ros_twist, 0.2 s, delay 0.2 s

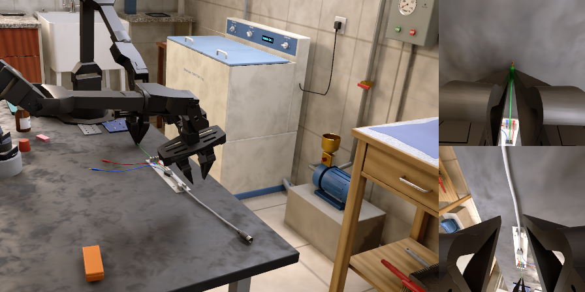R 510 -73 876, 11 30 -95, -81 -53 -26, 28. L 290 249 816, 2 -11 -99, 83 56 -4, 4. Camera 616 -1035 1346, -6 93 -37, 99 9 7

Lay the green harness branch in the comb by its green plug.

right_twist: {linear: {x: 0.001, y: -0.035, z: 0.030}, angular: {x: 0.00, y: 0.00, z: 0.00}}
right_gripper: {position: 0.027}
left_twist: {linear: {x: -0.004, y: 0.005, z: -0.001}, angular: {x: 0.02, y: 0.02, z: 0.00}}
left_gripper: {position: 0.028}
